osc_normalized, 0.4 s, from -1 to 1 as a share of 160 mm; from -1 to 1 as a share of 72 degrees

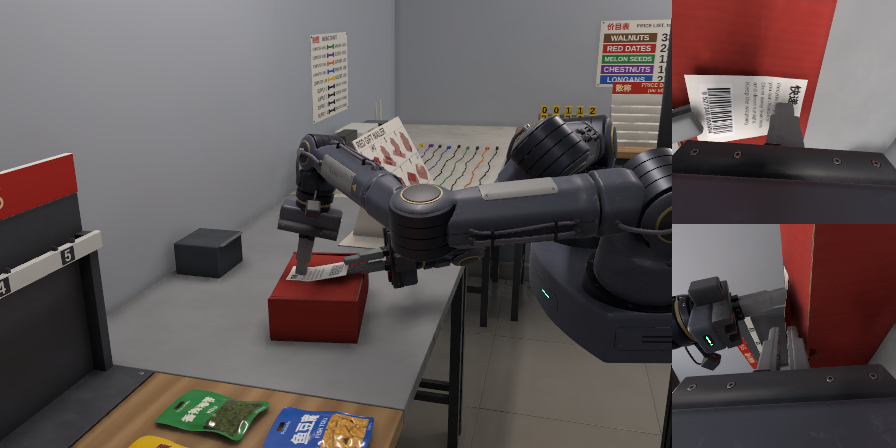R 516 -41 100, 96 25 -10, -11 0 -99, 8. L 609 -43 94, 21 -1 -98, 98 -3 21, 0. Base. Camera 455 1141 545, 7 -95 -29, -100 -7 -2

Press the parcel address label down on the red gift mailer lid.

[-0.287, -0.255, 0.151, -0.020, 0.121, -0.057, 0.83, -0.012, 0.001, 0.017, 0.000, 0.000, 0.000, 1.00, 0.000, 0.000, 0.000]
